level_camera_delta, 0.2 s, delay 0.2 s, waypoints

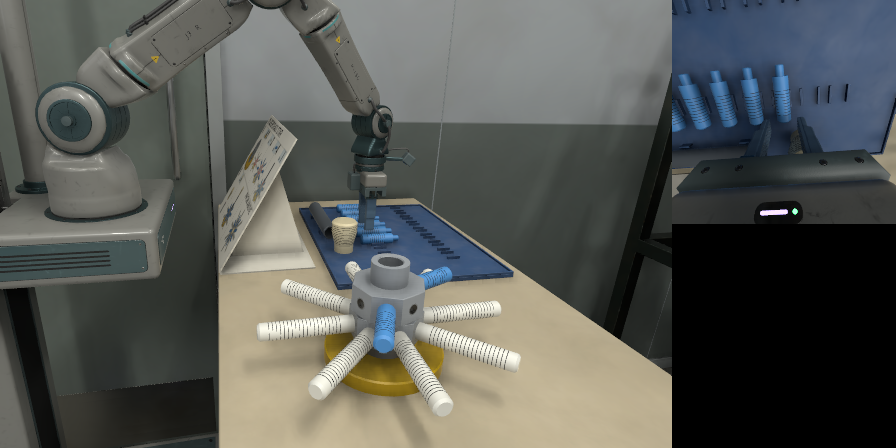R 81 326 966, 0 100 0, 22 0 -97, 38. Base. Camera 391, 1 33 94, 100 -4 0

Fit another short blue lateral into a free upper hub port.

R498517500 B500500500
